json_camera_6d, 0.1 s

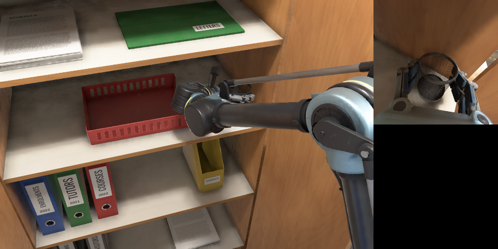R 178 -100 1239, 71 -9 70, 64 49 -59, 79. Camera 1638, 0 -77 -64
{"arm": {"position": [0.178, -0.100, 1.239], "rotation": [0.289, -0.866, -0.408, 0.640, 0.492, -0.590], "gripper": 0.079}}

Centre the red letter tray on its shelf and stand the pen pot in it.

{"arm": {"position": [0.154, -0.116, 1.251], "rotation": [0.247, -0.894, -0.375, 0.752, 0.421, -0.507], "gripper": 0.070}}
